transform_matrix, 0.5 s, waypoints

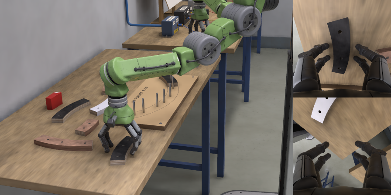R 334 -497 116, 0 0 -100, 65 -76 0, 65, tips 18 -40 146, 18 41 146, -18 41 147, -18 -40 146. L 493 527 21, 0 -1 -100, 100 -6 0, 66, tips 18 41 147, 18 -41 147, -18 -41 147, -18 41 147. Base. Camera 133 1780 710, 20 -91 -37, -98 -19 -5
right matrix: 0.760 0.650 -0.003 0.334 0.650 -0.760 0.001 -0.497 -0.002 -0.003 -1.000 0.116; gripper: 0.065; thumb: 0.018 -0.040 0.146; index: 0.018 0.041 0.146; middle: -0.018 0.041 0.147; ring: -0.018 -0.040 0.146
left matrix: 0.064 0.998 0.000 0.493 0.998 -0.064 -0.005 0.527 -0.005 0.000 -1.000 0.021; gripper: 0.066; thumb: 0.018 0.041 0.147; index: 0.018 -0.041 0.147; middle: -0.018 -0.041 0.147; ring: -0.018 0.041 0.147
base: 0.000 0.000 0.000

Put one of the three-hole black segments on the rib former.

right matrix: 0.760 0.650 -0.004 0.335 0.650 -0.760 0.001 -0.497 -0.002 -0.003 -1.000 0.116; gripper: 0.066; thumb: 0.018 -0.041 0.146; ring: -0.018 -0.041 0.146
left matrix: 0.073 0.997 -0.005 0.493 0.997 -0.073 0.002 0.527 0.001 -0.005 -1.000 0.019; gripper: 0.039; thumb: 0.018 0.026 0.147; index: 0.018 -0.026 0.147; middle: -0.018 -0.026 0.147; ring: -0.018 0.026 0.147
